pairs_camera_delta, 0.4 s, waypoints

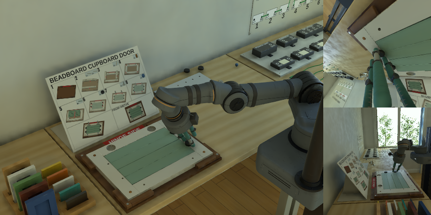R 107 118 1682, 32 49 81, -61 76 -22, 35. Base. Camera 1906, 0 -82 -58

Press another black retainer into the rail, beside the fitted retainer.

position x=+0 y=+8 z=+6 rotation rx=-0.2 ry=+0.1 rz=-0.2 grip=-4 | base forward=+0 left=+0 turn_left=+0.0
